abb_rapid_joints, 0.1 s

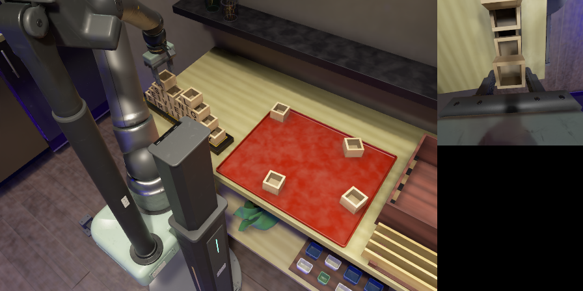R joints 31 23 -22 111 11 48 125, 340 -357 978, 0 -1 -100, 9 100 -1, 56. Torso joints 525. Base. Camera -509 296 1795, 44 -47 -76, -78 -62 -7
MoveAbsJ [31.4,22.8,-22.4,110.8,11.1,48.3,125.5], vmax, fine, tool0;
g_MoveTo 56.4;
Set_torso [524.8];
Set_base [0.0,0.0,0.0];

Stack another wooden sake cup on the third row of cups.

MoveAbsJ [31.6,23.6,-22.1,111.3,11.6,47.0,125.0], vmax, fine, tool0;
g_MoveTo 46.4;
Set_base [-0.1,0.0,0.0];
